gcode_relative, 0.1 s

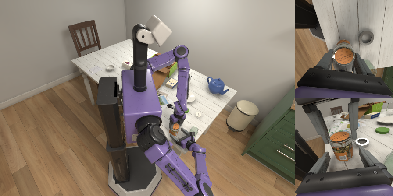R 314 -17 35, -35 89 -28, 93 37 1, 91. L 301 11 82, 0 0 -100, 96 29 0, 65. Base. Camera -16 -579 966, 13 70 -70, 99 -14 4

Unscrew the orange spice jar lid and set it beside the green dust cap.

T1 G91 G1 X-2.2 Y5.5 Z-2.0
T2 G91 G1 X0.0 Y0.0 Z0.0 A0.0 B0.0 C0.0 S53.0
